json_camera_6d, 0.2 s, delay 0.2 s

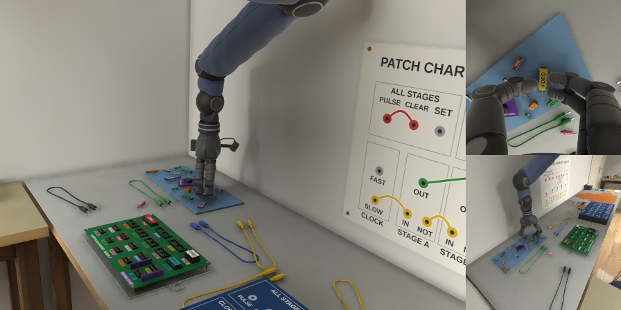R -75 107 1279, -5 96 28, -8 28 -96, 14, tips 0 -20 158, 15 17 160, -15 18 160. Camera 507, 4 -95 -30
{"arm": {"position": [-0.075, 0.107, 1.279], "rotation": [0.995, 0.072, -0.067, -0.085, 0.280, -0.956], "gripper": 0.014, "thumb": [0.000, -0.020, 0.158], "index": [0.015, 0.017, 0.160], "middle": [-0.015, 0.018, 0.160]}}

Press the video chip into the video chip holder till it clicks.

{"arm": {"position": [-0.076, 0.109, 1.279], "rotation": [0.995, 0.065, -0.070, -0.086, 0.294, -0.952], "gripper": 0.015, "thumb": [0.000, -0.020, 0.158], "index": [0.015, 0.017, 0.160], "middle": [-0.015, 0.017, 0.160]}}
